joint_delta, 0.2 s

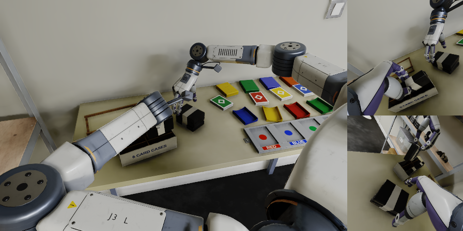R joints 87 30 -95 54 128 -74 -79, 646 -160 84, 0 0 -100, -10 99 0, 96, tips 15 -12 123, 24 106 124, 7 106 125, -10 40 66, -21 39 59. L joints 97 40 -100 114 48 -55 79, 575 48 161, 15 -21 -97, -95 25 -20, 17, tips 16 -30 124, 24 -62 126, 7 -61 125, -10 -43 56, -22 -42 51. Torso joints 683. Base. Camera 69 378 671, 60 -49 -63, -65 -76 -3

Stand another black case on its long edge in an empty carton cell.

R495492479488515514484496t500505501i500492501m500495500r500500499l501500500 L489509498496494526493485t502487497i499507498m500506497r500501500l501501500 T502 B500500500
